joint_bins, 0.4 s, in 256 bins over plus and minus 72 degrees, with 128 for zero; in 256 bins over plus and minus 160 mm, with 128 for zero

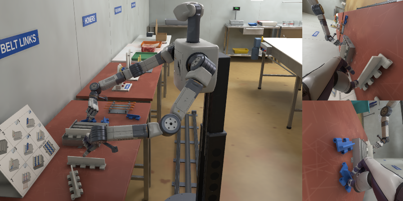R joints 52 38 -66 44 125 -60 -145, 656 -282 28, 57 21 -79, -35 94 0, 1, tips 15 35 124, 16 59 126, 7 44 71, -10 40 62, -21 39 56. L joints 40 27 -22 57 -97 74 53, 667 240 77, 58 -20 -79, 32 95 0, 9, tips 15 -29 124, 15 -64 125, 7 -43 74, -10 -40 66, -21 -39 59. Torso joints 878. Base. Camera 610 1558 848, -19 -91 -36, -98 20 0

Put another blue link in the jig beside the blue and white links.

135 141 123 156 125 136 150 0 128 125 129 128 131 129 128 128 126 128 129 127 127 129 127 128 128 128 128 128 128 128 25 128 128 128 128 128 128 128 128 128 128 128 128 128 128 128 129 128 128 128
